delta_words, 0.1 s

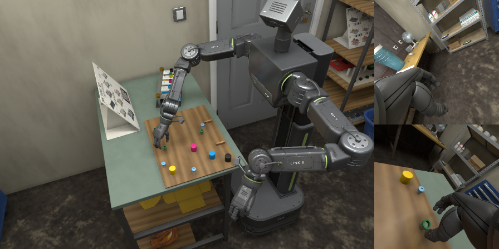R -200 1061 984, 0 100 0, -67 0 -74, 43, tips 12 11 105, 20 67 105, 5 68 105, -8 33 55, -18 33 50. L 110 896 502, 0 100 0, 61 0 80, 39, tips 13 -13 105, 20 -65 106, 6 -65 105, -9 -34 56, -18 -33 50. Base. Camera 1127, -5 69 72, 100 7 0

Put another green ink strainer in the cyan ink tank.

R left 1 away 1 tipaway 0 open 1t500500500i500499500m500500500r500500500l500500500 L right 0 open 1t500500500i500500500m500499500r500500500l500500499 B500500500
